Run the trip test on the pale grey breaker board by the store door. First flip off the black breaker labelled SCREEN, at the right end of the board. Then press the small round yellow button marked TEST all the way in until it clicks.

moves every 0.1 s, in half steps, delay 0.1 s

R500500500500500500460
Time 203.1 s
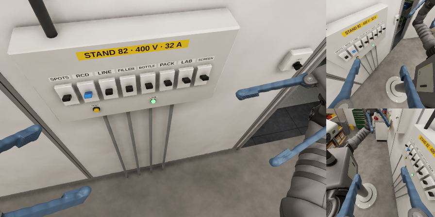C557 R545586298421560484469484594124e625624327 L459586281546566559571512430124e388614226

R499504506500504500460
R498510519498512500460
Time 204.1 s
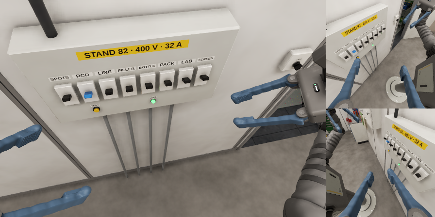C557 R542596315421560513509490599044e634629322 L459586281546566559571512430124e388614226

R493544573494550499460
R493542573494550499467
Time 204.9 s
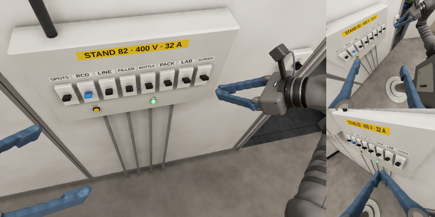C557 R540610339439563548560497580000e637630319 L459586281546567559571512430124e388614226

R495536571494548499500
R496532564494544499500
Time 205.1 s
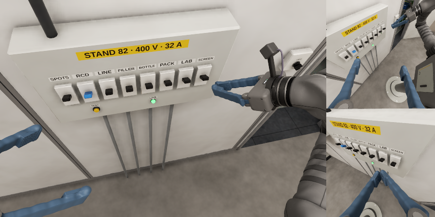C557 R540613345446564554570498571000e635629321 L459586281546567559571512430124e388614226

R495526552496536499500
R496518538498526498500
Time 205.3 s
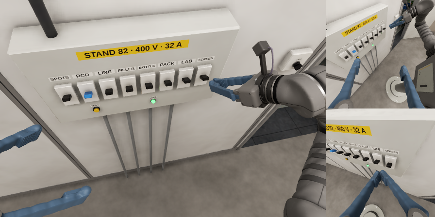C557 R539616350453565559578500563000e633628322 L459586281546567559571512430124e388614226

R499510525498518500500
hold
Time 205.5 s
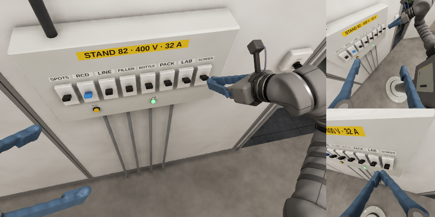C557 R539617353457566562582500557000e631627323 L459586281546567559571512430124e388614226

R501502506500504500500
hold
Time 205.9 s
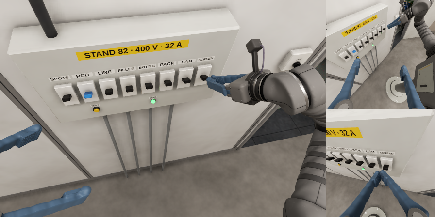C557 R539618354459566563584500554000e630627324 L459586281546567559571512430124e388614226

R497502513
R494506528
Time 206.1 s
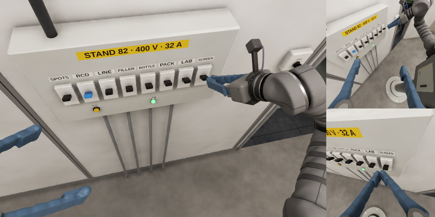C557 R539618354459566563584500554000e630627324 L459586281546567559571512430124e388614226

R489508545e488516511
R488512556e486520511
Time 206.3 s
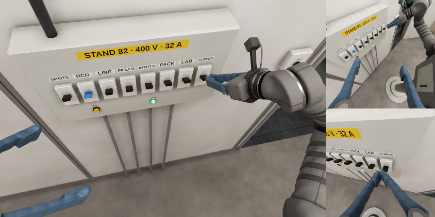C557 R538618356459566563584500555000e630627324 L459586281546567559571512430124e388614226

R487514554e488522511
R491520545
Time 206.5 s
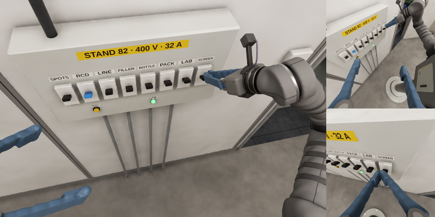C557 R537619361459566563584500555000e628628325 L459586281546567559571512430124e388614226

R494526530
R497532515
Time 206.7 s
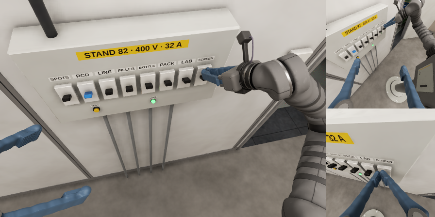C557 R536621365459566563584500555000e628630326 L459586281546567559571512430124e388614226

R499538506
R499546504
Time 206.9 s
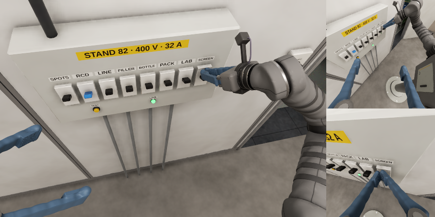C557 R536622365459565563584500555000e628631326 L459586280546566559571513430124e388614226

R499554504
R498554511
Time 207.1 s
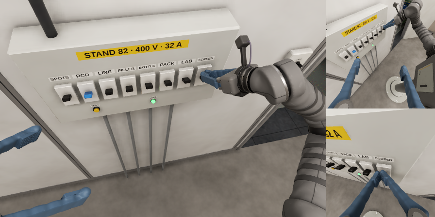C557 R536624364459566563584500555000e629632325 L459586280546566559571513430124e388614226

R498534509
hold
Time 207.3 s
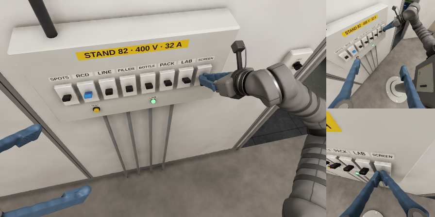C557 R536629366459566563584500555000e630635325 L459586281546567559571512430124e388614226

hold
hold
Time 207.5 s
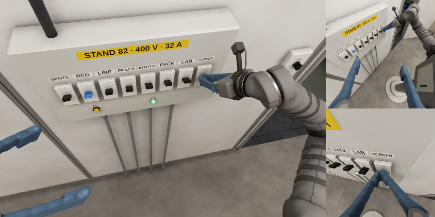C557 R536629366459565563584500555000e630636324 L459586280546566559571512430124e388614226

hold
R504504479 L499516515500494500460
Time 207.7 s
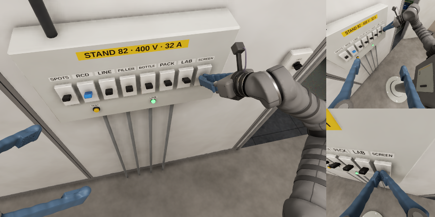C557 R536629366459565564584500555000e630636324 L459586280546566559571512430124e388614226

R509498455498500500540 L497536531500488498460
R516480425498500500540 L493566553499478496460
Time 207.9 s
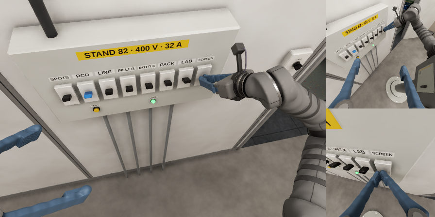C557 R536630364459566563584500555000e630636324 L459587282545566559572512431124e388614226

R522456403500500500540 L488588568499472496500
R524438393500500500540 L488604576499466496500
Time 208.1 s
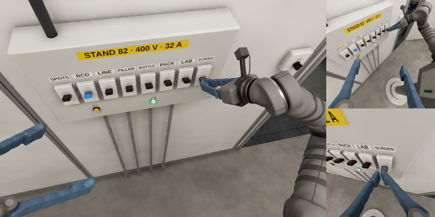C557 R538628358459566563584500555012e632635323 L458593286543566562576511436122e388617226

R523426391500500500540 L487610583499464494460e494574511
R523420391498500500540 L489612582501464494460e497574513
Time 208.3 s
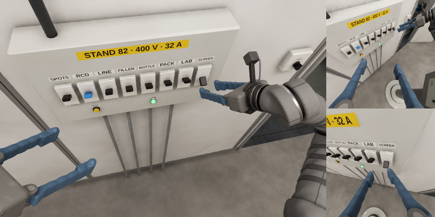C557 R540623350459565563584500554048e632631323 L457601292537566565582510443084e387623227

R524418393498500498540e494414489 L487612583501464494460e501572514
R520430406498500498540e495420485 L487612581501464496460e503568514
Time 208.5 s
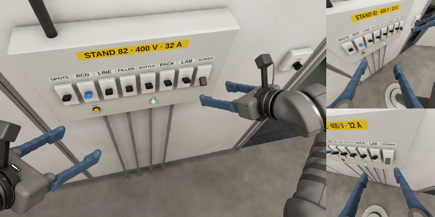C557 R542616341459565563584500554089e632625322 L456610299532565569587508452084e386629228

R516444423500500498526 L487612581499464496460
R510466453 L487612583499464496460
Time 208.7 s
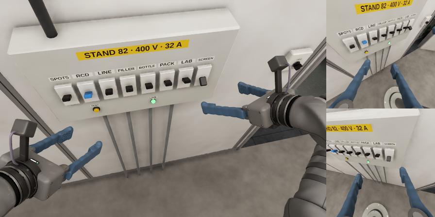C557 R544611333459566563584500554124e631618321 L455619305526565572592507460052e387634229

R505482476 L488612585499462494460
L488610585501462494472
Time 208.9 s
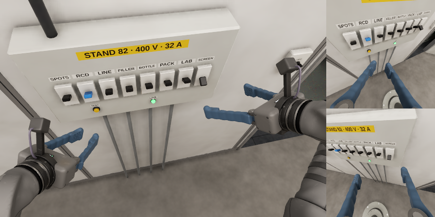C557 R544608330460566564584499554124e631614320 L454628312519565574595506470015e387639230

L488608586501462494500
L487606589501464496500e516534527
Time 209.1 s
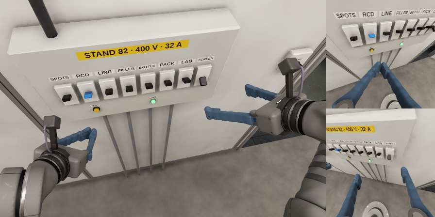C557 R545608329460566563584499554124e631613320 L453637319513565575598504480000e388643232

L485602591501464496500e514510526
L484592587499466496500e511490524
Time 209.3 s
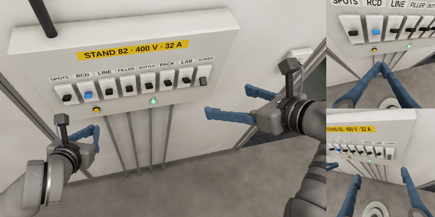C557 R545608329460566563584499554124e631613320 L452645326506565576599502490000e390647235

L483578581499470496500e512480526
L485558565502476498500e511478524
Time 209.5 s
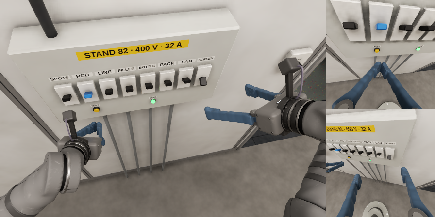C557 R545608329460566563584499554124e631613320 L451653333500565576600501499000e391647237

L490538547502484498500e508482519
L493520526
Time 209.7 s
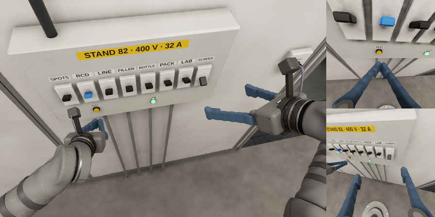C557 R545608329460566563584499554124e631613320 L450658339496565576600500506000e392645239

L495510513500496500500
L499504504500498500500
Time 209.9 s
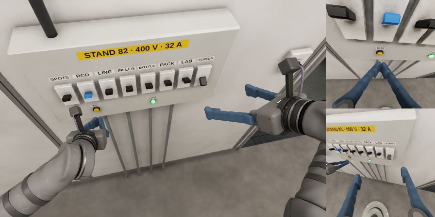C557 R544607329460566563584500554124e631613320 L449659341494565576600500508000e392644240

hold
L500498500
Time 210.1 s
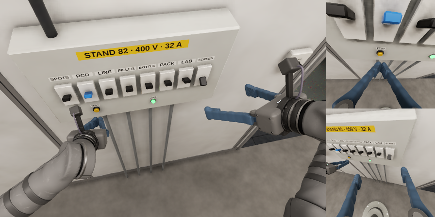C557 R545607329460566563584500554124e631613320 L449659341494565576600500508000e392644240

hold
hold
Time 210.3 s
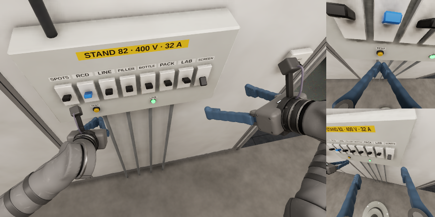C557 R545607329459566563584500554124e631613320 L449659341493565576600500509000e392644240

L500500500
L499500506
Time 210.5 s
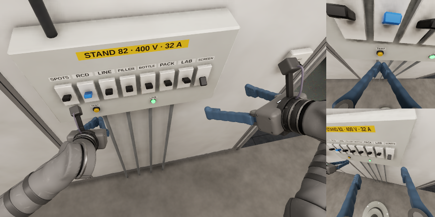C557 R545607329459566563584500554124e631613320 L449659341493565576600500509000e392644240

L497498515e503490505
L497498523e504484509
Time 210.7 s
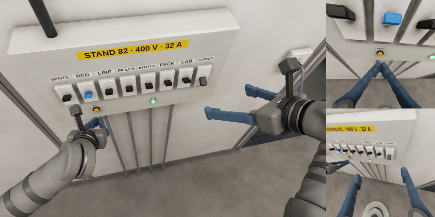C557 R545607329460566563584500554124e631613320 L449659341493565576600500509000e392644240

L494498530e504482509
L495500532e506486511
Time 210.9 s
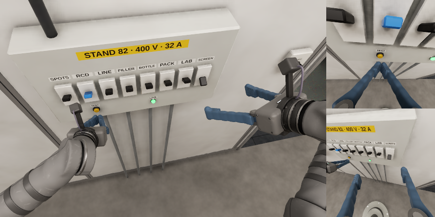C557 R545608329460566563584500554124e631613320 L448659343493565576600500509000e393643241

L493500532
L494500530
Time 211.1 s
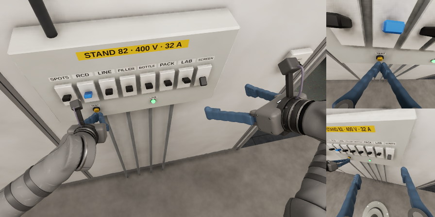C557 R545608329460566563584500554124e631613320 L448659346493565576600500509000e393641242

L493500526
L494500522
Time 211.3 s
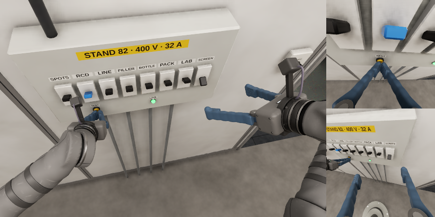C557 R545607329460566563584499554124e631613320 L448659348494565576600500509000e394641243

hold
hold
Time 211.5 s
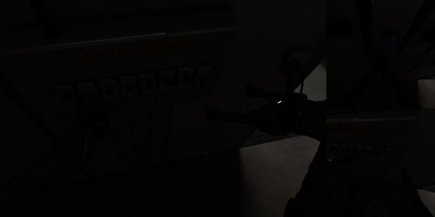C557 R545607329459566563584499554124e631613320 L447659348494565576600500509000e394641243

hold
L499498496
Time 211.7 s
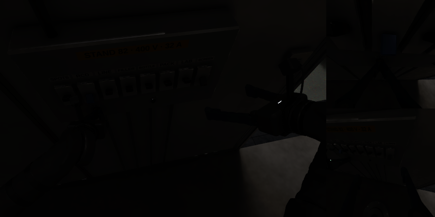C557 R545607329459566563584499554124e631613320 L447659348494565576600500509000e394641243

L505492474502500502540
L514474440500500500540
